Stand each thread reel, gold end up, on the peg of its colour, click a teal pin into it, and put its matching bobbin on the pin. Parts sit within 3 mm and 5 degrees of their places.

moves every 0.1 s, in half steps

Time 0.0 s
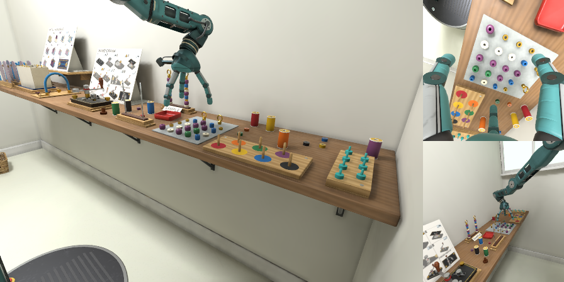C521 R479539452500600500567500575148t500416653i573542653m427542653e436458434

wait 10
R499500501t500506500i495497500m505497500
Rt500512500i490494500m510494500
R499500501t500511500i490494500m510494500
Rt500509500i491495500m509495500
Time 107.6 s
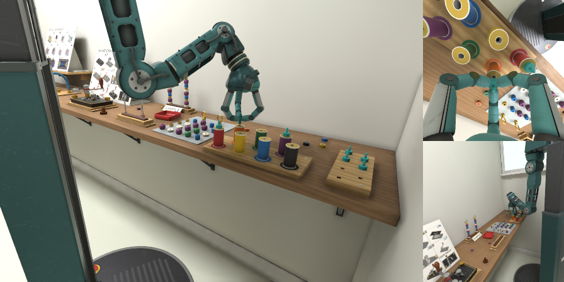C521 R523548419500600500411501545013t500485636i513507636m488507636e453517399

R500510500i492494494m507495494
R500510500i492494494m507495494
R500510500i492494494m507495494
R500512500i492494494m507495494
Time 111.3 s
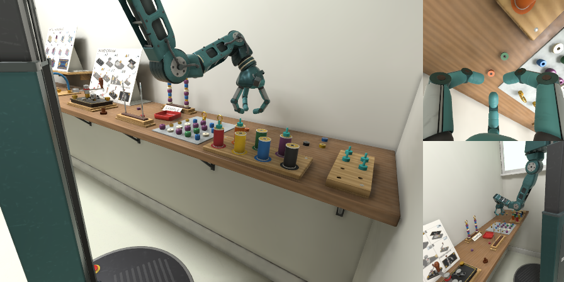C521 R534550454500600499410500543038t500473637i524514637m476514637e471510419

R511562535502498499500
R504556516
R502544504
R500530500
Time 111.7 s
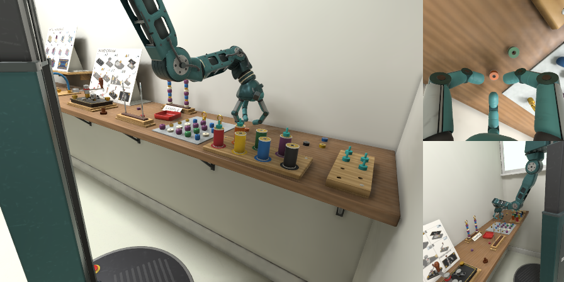C521 R535563460500600499409500542038t500473637i524514637m476514637e472509422

R499516498
hold
hold
hold
R500510500t500503500i497498500m503498500
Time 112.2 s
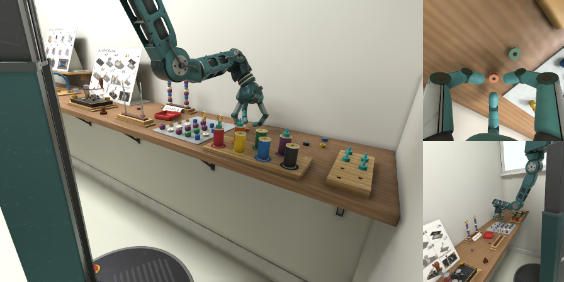C521 R535564459500600500409500542038t500473637i524514637m476514637e472509421

R499518498t500506500i495497500m505497500
R499522498
R500522500t500504500i495497500m505497500
R500518500t500503500i495497500m505497500
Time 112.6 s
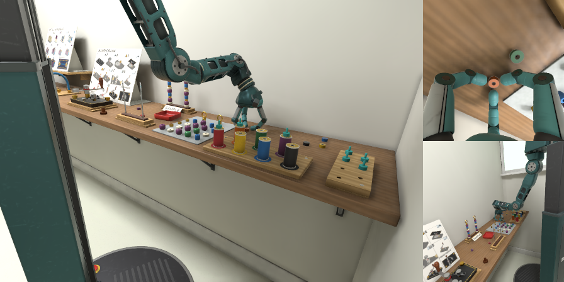C521 R535568459500600499409500542027t500479637i519511637m481511637e472509421

R500510500t500503500i495497500m505497500
Rt500504500i495497500m505497500
Rt500504500i495497500m505497500
Rt500501500i499500500m501500500
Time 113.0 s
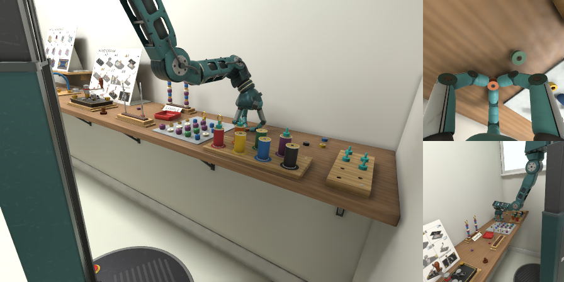C521 R535570459500600500409500542017t500482637i514508637m486508637e472509421

R500500500t500502498i496498497m504498497
R500488500t500505495i492496493m508496493
R499470498t500507494i489494491m511494491
R498450496502502499500t500506496i490494493m510494493
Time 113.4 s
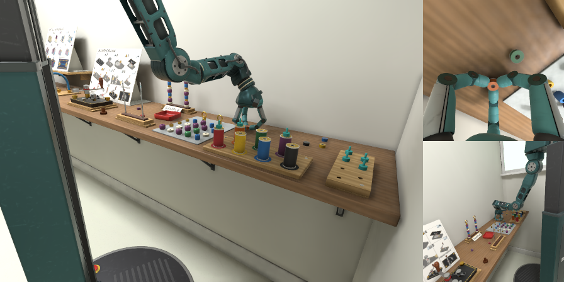C521 R535567459500600500409500542015t500483635i513508636m487507635e471509421

R497436490m509495494
R494422480
R489414465
R483420446499502503500
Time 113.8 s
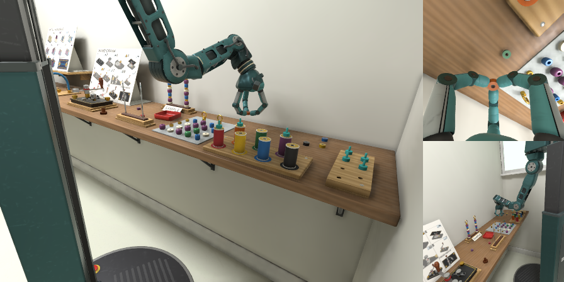C521 R534551455501600501410501543015t500483635i513508636m487507636e470510419

R478432428
R475452412498502501500
R473470404
R470486403
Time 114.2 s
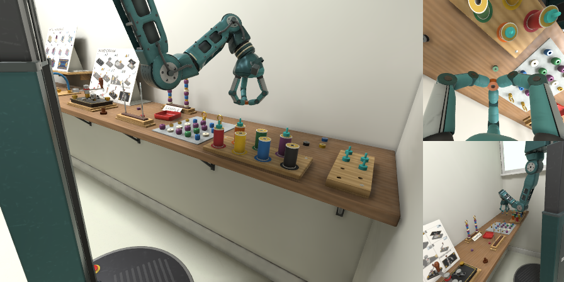C521 R528540438501600501410500544015t500483635i513508636m487507636e466513411

R470496407498502501500
R478508422
R483516441
R490520467
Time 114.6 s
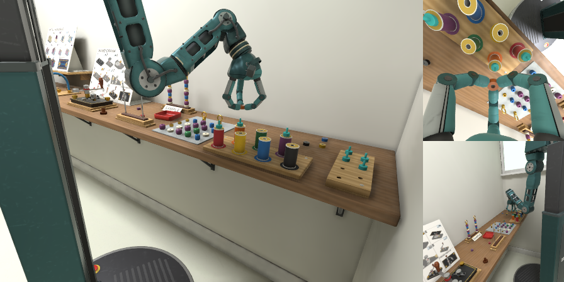C521 R524540422500600500411500545015t500483635i513508636m487507636e457516402

R496520488
R500516500
R501510502
hold
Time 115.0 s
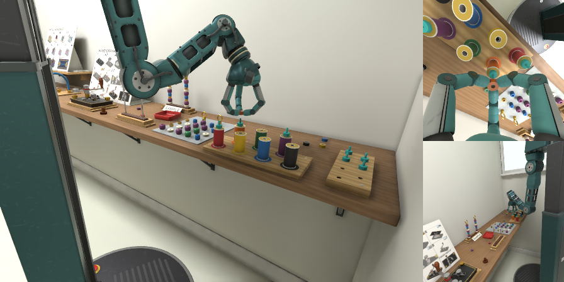C521 R523544419500600500411500545015t500483635i513508636m487507636e455517400

R500502500
hold
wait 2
R500502500
R500506500
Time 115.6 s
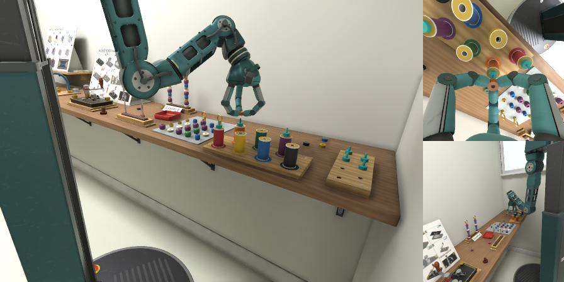C521 R523544419500600500411500545015t500483635i513508636m487507636e455517400

R499510498
R499512498
R500512500
R500512500
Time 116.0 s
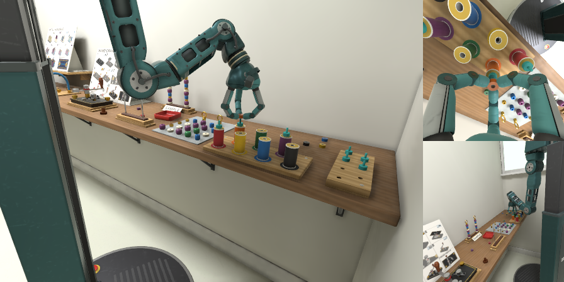C521 R523547419500600500411500545015t500483635i513508636m487507636e454517400

R500512500
R500512500
R500512500
R500512500
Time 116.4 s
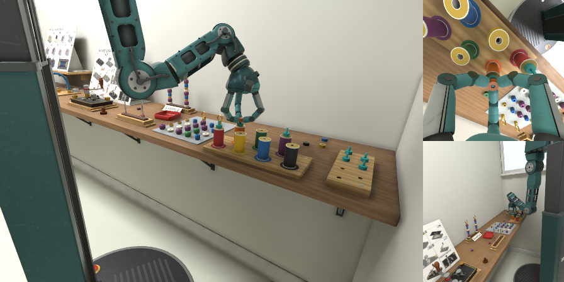C521 R523549419500600500411500545015t500483635i513508636m487507636e453517399

R500508500
hold
hold
Rt500503498i495497496m505497497
R500498500t500500499i499500500m501500500
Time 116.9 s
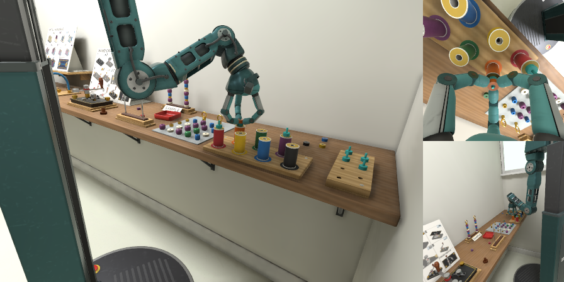C521 R523550419500600500411500545015t500483635i513508636m487507636e452517399

Rt500499500i501500500m499500500
Rt500498500i501501500m498501500
Rt500498500i502501500
R500496500t500497500i502501500m498501500
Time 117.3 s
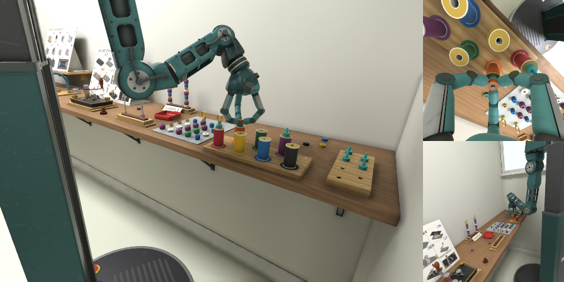C521 R523550419500600500411500545020t500481636i515509636m485509636e453517399

R500482500t500492500i508505500m492505500
R497470504i508505500
R482470523500492500500m493504500
R464476543501482502500
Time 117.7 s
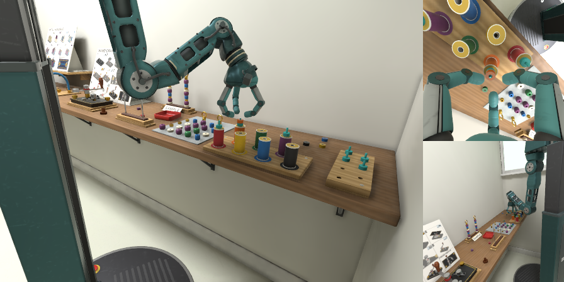C521 R521545421500600500410500543036t500473636i522513636m478513636e454517400

R446486562499472503500t500499500
R438496572498466501500t500500501
R433500575498464501500t500500501
R432500573501464502500
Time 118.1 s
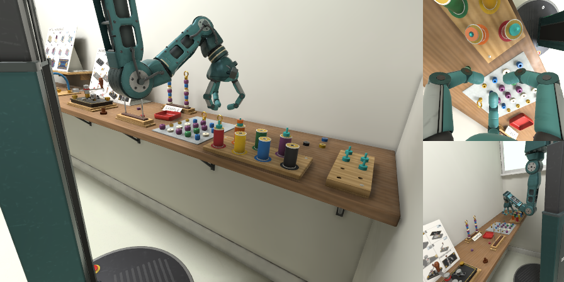C521 R507543437500600498402501518038t500473637i524514636m476514636e450517400

R432500573502464504500
R431502572500462504500
R430500570499462503500
R430500570501462502500
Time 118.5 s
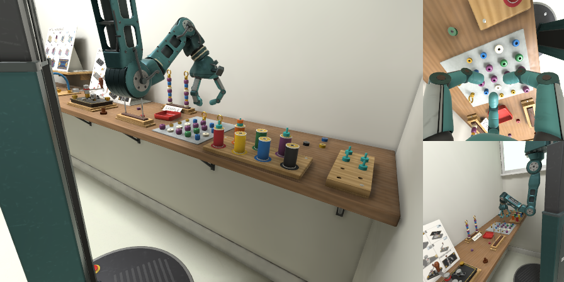C521 R494543451499600497400499494038t500473637i524514636m476514636e448517401

R428500569502464504500
R425500568500464504500
R421500565500462504500
R419502565502462504500
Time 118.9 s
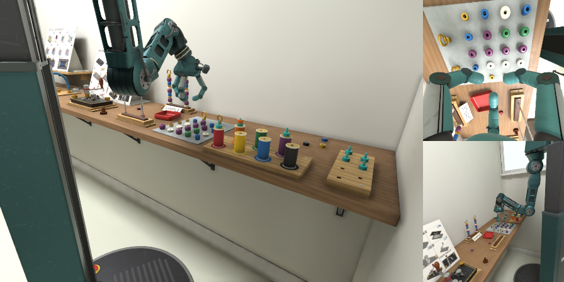C521 R476543466498600497407497464038t500473637i524514636m476514636e447517405

R416500564502464504500
R415500562500466504500
R412500561499466503500
R411500559501468502500
